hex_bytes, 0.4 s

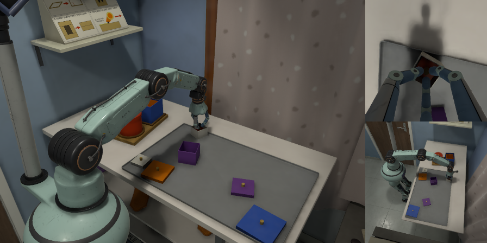R 75 795 1317, 6 99 11, 60 6 -80, 14, tips 0 -15 146, 13 8 147, -14 8 145. Base. Camera 862, -1 51 86, 100 2 0

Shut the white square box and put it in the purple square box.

8057FE7E5800800800DEB8007F180080E8008007F180F800800800800
